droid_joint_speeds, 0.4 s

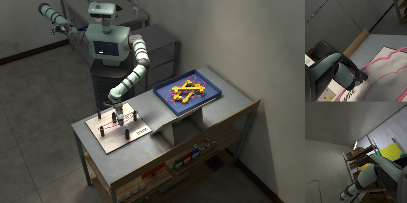R joints 26 133 24 140 -163 66 -24, 406 -180 1411, 80 60 -6, 54 -67 51, 81, tips 13 -10 103, 18 89 104, 3 90 105. L joints 94 44 -97 68 -143 75 -106, 683 230 937, 10 2 -99, -81 -57 -9, 0, tips 15 -31 91, 16 -43 92, 5 -38 53. Torso joints 250. Base. Camera 1881 590 2349, -71 -9 -69, -14 99 2

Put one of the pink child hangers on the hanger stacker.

[0.00, 0.00, 0.00, 0.00, 0.00, 0.00, 0.00, 0.00, 0.000, 0.000, 0.000, 0.000, 0.000, 0.000, 0.000, 0.000, 0.000, -0.25, -0.19, -0.01, -0.31, -0.07, -0.25, 0.12, 1.00, 0.000, 0.000, 0.000, 0.000, 0.000, 0.000, 0.000, 0.000, 0.000, 0.000, 0.000, 0.000, 0.000]
